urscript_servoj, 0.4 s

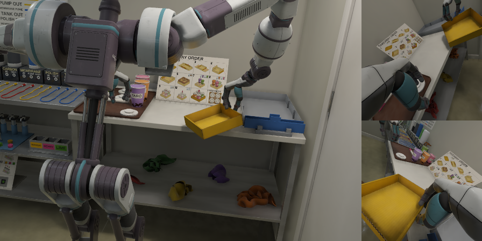R joints 0 126 -23 114 18 21 67, 526 -479 923, -1 2 -100, 68 73 1, 28, tips 21 33 153, 30 81 155, 6 84 155. L joints 98 58 -94 144 37 -64 58, 475 70 926, 2 -1 -100, -79 61 -2, 51, tips 21 -22 153, 30 -94 155, 6 -94 154. Torso joints 466. Base. Camera -1121 -403 1452, 93 10 -35, 13 -99 6
servoj([-0.0002, 2.2039, -0.4023, 1.9938, 0.3086, 0.3669, 1.1774]) # right
rq_move(194) # right
set_thumb([0.021, 0.033, 0.153]) # right
set_index([0.030, 0.081, 0.155]) # right
set_middle([0.006, 0.084, 0.155]) # right
servoj([1.7055, 1.0069, -1.6478, 2.5128, 0.6536, -1.1111, 1.0201]) # left
rq_move(145) # left
set_thumb([0.021, -0.022, 0.153]) # left
set_index([0.030, -0.094, 0.155]) # left
set_middle([0.006, -0.094, 0.154]) # left
set_torso([0.466])
set_base([0.000, 0.000, 0.0000])

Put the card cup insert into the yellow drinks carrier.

servoj([-0.0944, 2.2159, -0.3033, 1.9152, 0.3807, 0.3754, 1.2751]) # right
rq_move(199) # right
set_thumb([0.026, 0.035, 0.154]) # right
set_index([0.028, 0.074, 0.153]) # right
set_middle([0.007, 0.087, 0.156]) # right
servoj([1.7053, 1.0078, -1.6478, 2.5134, 0.6531, -1.1106, 1.0201]) # left
set_middle([0.006, -0.094, 0.155]) # left
set_base([0.000, 0.000, -0.0001])
